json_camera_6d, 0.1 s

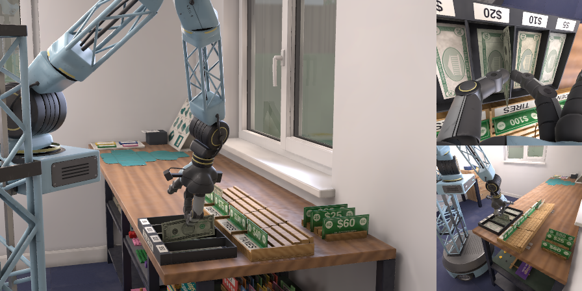R -81 204 1688, -21 89 41, -28 -46 84, 0, tips 0 -12 175, 30 125 157, 0 10 178, -30 125 157. Base. Camera 539, 0 -99 -15
{"arm": {"position": [-0.081, 0.204, 1.688], "rotation": [-0.938, -0.060, -0.343, -0.279, -0.458, 0.844], "gripper": 0.000, "thumb": [0.000, -0.012, 0.175], "index": [0.030, 0.125, 0.157], "middle": [0.000, 0.010, 0.178], "ring": [-0.030, 0.125, 0.157]}, "base": [0.000, 0.000, 0.000]}

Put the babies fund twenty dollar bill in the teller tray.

{"arm": {"position": [-0.078, 0.218, 1.681], "rotation": [-0.936, -0.051, -0.348, -0.275, -0.511, 0.814], "gripper": 0.000, "thumb": [0.000, -0.010, 0.175], "index": [0.030, 0.124, 0.158], "middle": [0.000, 0.008, 0.177], "ring": [-0.030, 0.125, 0.157]}, "base": [0.000, 0.000, 0.000]}
